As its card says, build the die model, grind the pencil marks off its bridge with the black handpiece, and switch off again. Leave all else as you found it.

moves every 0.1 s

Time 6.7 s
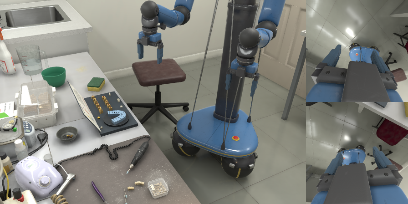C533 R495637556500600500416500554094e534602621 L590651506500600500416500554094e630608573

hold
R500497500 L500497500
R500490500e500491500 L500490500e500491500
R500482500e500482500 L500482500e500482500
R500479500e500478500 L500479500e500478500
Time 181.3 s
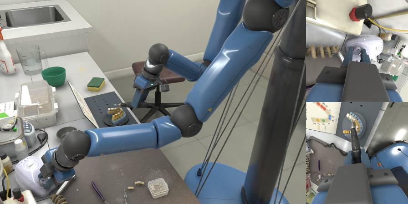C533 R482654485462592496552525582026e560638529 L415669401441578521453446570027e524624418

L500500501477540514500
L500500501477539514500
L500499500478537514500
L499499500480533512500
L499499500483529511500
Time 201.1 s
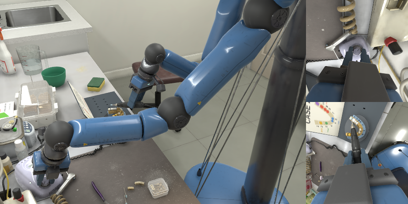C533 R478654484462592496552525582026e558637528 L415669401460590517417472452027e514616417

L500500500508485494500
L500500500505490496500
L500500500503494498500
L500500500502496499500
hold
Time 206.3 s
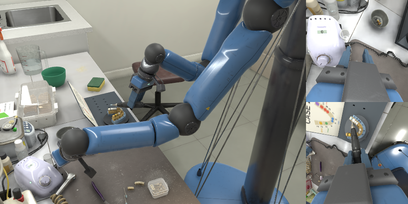C533 R478654484462592496552525582026e558637528 L425668424463576554575490565039e522624419

L499506499508499493500
L500505499507499494500
L501504500505499496500
L501502501503500498500
L501500501501500499500
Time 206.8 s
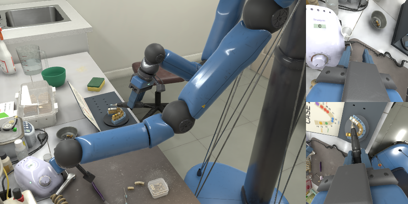C533 R478654484462592496552525582026e558637528 L424671423468573561573478565039e518619416

L502500501
L504501500
L505502498
L505503496
L505503496
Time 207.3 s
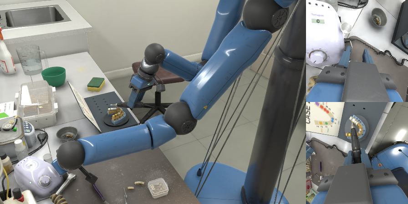C533 R478654484462592496552525582026e558637528 L427672422468573561573478565039e519621416

L504502497
L502502498
L500502497
L499502496
L499502496
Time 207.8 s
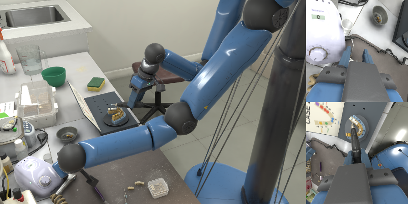C533 R478654484462592496552525582026e558637528 L427673421468573561573478565039e519620415

L499503495
L499504495
hold
hold
hold
L500502500
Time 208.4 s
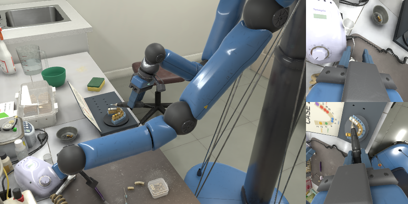C533 R478654485462592496552525582026e558637528 L427673420468572561573478564039e519620415

L501500502
L502498503
L502497504499500500500
L501494504497500502500
L500491502494500505500
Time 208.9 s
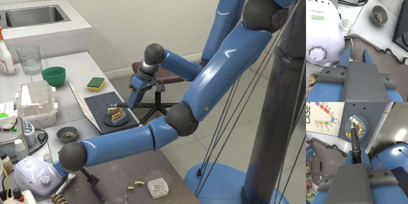C533 R478654484462592496552525582026e557637528 L428673421468573560573479565039e521622417

L501490501493500506500
L500490501492500507500
L500491500493500506500
L500492500494500505500
L500495500496500504500
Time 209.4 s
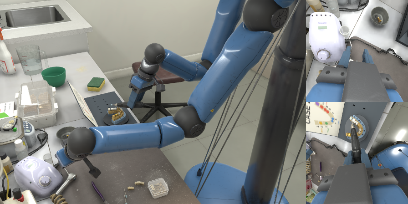C533 R478654484462592496552525582026e558637528 L427667422459577549574497567039e527627421

hold
L500499500
hold
hold
hold
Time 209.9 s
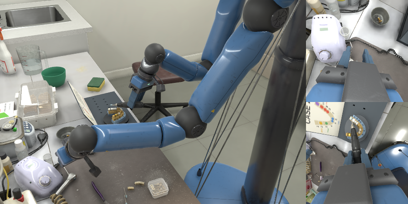C533 R478654484462592496552525582026e558637528 L427667422457577548574499567039e527628421

R501496498501497500500 L501492500
R502493494502493501500 L504484498500499500500
R503493486503484502500 L514477489499495500500
R504494479505475502500 L528475479499490500500
R506495472506468504500 L544478468499485499500
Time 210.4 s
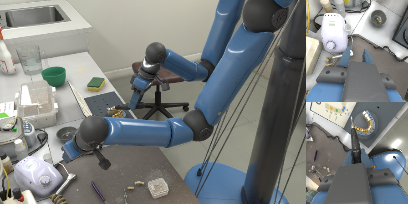C533 R479651477461592490524520595026e557636526 L436656415452577542567500575039e533631421

R507497468506463506500 L556484459499481498500
R508499466506461507500 L563491454499478498500
R508499465505460508500 L566497452499477498500
R509498465503460508500 L566499451499477497500
R509498467501460509500 L564499452500477497500
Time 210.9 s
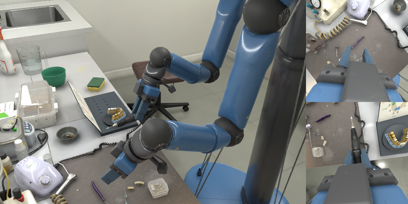C533 R483651458463588469450509586026e558636524 L471653389443580518530500595039e558640425

R509499468500462509500 L560499456500479497500
R509502470500465508500 L553499461499482498500
R507507475499470507500 L541499470499486498500
R506514481498476505500 L529500479500490498500
R504522487498483503500 L517500487500494499500
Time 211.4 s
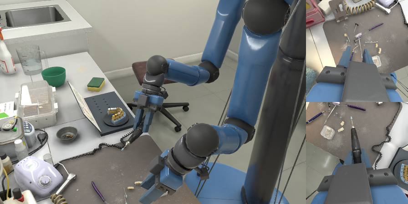C533 R487655444476583450411501545026e557636523 L494652373442582502503500600039e568641429

R503526492498489502500 L508501494500497499500
R502528497499494501500
R501528500500498501500
R500526500
R500524500
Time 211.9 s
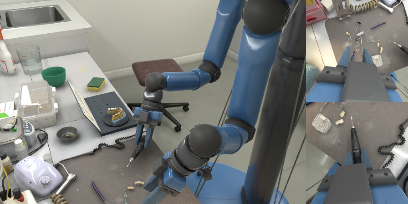C533 R488671442478582447407500538026e559637525 L495652372443582501502500600039e568641430

R500518501
R501513501
R501507500
R500503500
hold
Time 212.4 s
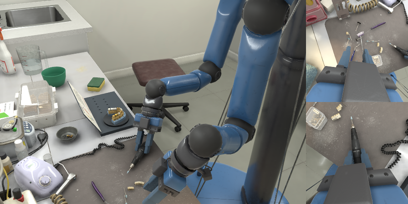C533 R488676442478582447408500538026e560637526 L495652372443582501502500600039e568641430

hold
hold
hold
R501500500500500500516
hold
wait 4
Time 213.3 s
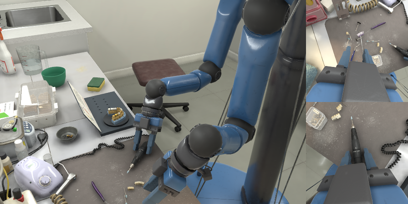C533 R488676442478582447408500538042e560637526 L495652372443582501502500600039e568641430

R500498501
R501490503
R502480504
R502471506
R503464508
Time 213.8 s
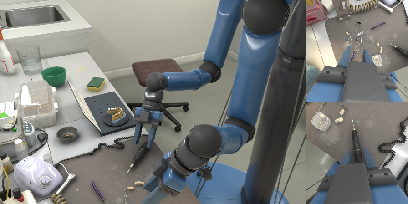C533 R489668444478582447408500538042e560637526 L495652372443582501502500600039e568641430

R503464508
R502468506
R501478504
R501489502
R501496500
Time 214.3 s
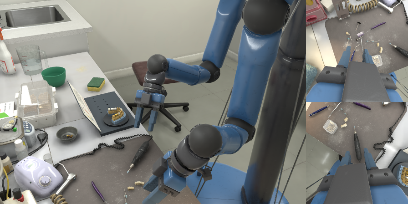C533 R490654447478582447408500538042e559637526 L495652372443582501502500600039e568641430

hold
hold
hold
hold
hold
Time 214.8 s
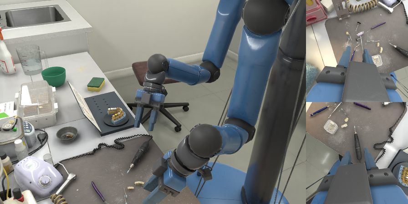C533 R490654447478582447408500538042e559637526 L495652372443582501502500600039e568641430

hold
hold
hold
hold
hold
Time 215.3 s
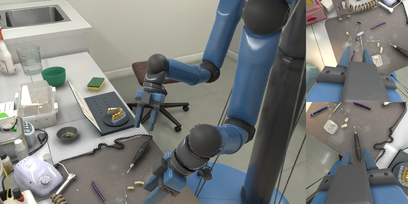C533 R490654447478582447408500538042e559637526 L495652372443582501502500600039e568641430

done
